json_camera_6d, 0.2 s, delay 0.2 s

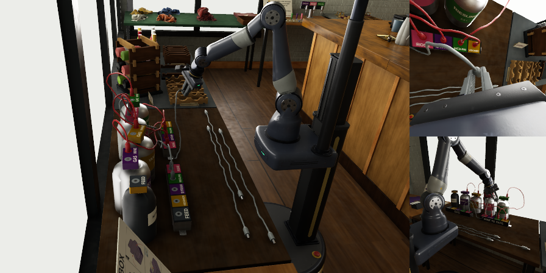R -94 -215 1657, -39 58 72, -46 -80 39, 16. Base. Camera 891, 6 -87 -49
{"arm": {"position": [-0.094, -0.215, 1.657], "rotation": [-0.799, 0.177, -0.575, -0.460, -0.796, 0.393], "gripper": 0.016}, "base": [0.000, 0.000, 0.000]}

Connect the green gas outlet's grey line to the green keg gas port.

{"arm": {"position": [-0.179, -0.236, 1.611], "rotation": [-0.793, -0.260, -0.551, -0.244, -0.694, 0.678], "gripper": 0.000}, "base": [0.000, 0.000, 0.000]}
